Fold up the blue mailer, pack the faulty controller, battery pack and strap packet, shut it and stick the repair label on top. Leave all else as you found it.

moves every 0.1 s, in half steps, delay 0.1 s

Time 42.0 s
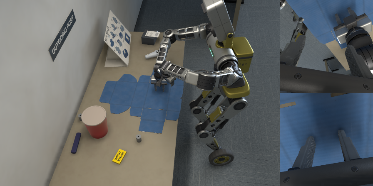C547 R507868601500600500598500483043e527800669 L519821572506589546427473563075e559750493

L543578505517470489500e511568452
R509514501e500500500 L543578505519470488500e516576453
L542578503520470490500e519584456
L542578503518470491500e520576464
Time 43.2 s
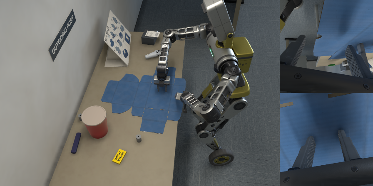C547 R508868601500600500598500482043e527799669 L540863576493574567405474519075e564786480

hold
hold
R507516501 L487520494500504500500e499516503
R507518501 L475538493500506500500e494528507
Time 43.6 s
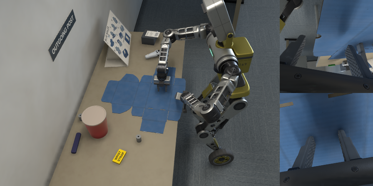C547 R508868601500600500598500482043e527799669 L539864576493574567406474520075e564788480

L473532496e487520511
L474510504e488510509
L478498504e490502508
L482494503499500498500e491496506
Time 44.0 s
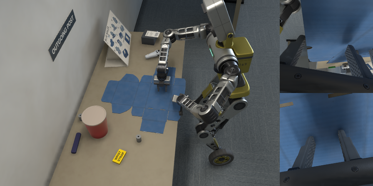C547 R508868601500600500598500482043e527799669 L534868576495574567406474522076e562791482

L484482502e498494501
L482470503501500502500e501488497
L480458504503500503500
L474450506505500502496
